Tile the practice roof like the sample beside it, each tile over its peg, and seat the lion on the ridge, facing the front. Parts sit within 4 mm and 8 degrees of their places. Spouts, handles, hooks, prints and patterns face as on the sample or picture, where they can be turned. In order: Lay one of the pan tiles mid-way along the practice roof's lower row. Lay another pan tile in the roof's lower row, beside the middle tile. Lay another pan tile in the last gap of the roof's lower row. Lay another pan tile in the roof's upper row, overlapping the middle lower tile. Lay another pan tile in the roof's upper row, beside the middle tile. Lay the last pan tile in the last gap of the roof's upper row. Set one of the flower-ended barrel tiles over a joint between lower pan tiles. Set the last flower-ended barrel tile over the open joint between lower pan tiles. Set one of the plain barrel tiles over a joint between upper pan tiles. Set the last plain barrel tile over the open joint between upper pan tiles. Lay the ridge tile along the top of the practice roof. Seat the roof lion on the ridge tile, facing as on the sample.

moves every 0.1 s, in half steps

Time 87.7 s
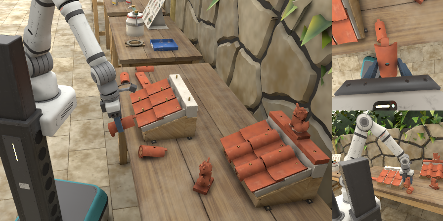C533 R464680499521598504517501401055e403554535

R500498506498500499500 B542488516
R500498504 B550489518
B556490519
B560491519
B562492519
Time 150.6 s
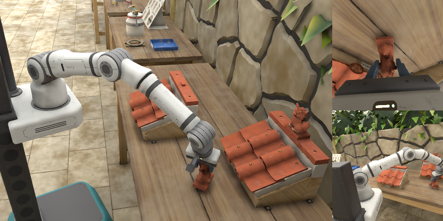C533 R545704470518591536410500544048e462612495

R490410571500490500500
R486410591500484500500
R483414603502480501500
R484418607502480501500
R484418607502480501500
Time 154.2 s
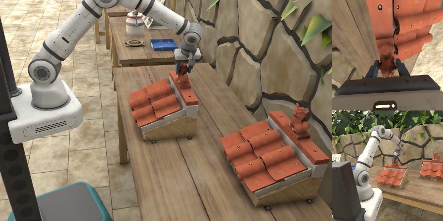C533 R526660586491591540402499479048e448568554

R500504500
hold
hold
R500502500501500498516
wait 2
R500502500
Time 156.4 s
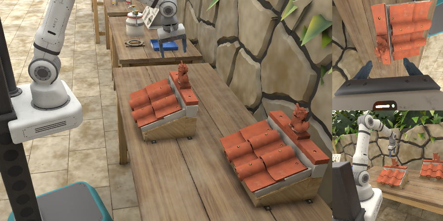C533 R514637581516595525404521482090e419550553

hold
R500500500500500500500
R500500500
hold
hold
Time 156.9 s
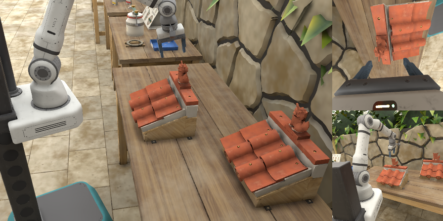C533 R513636581516595525404521482090e418550553

hold
hold
hold
hold
hold
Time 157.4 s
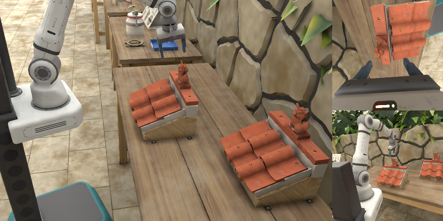C533 R513636581516595525404521482090e418550553

done
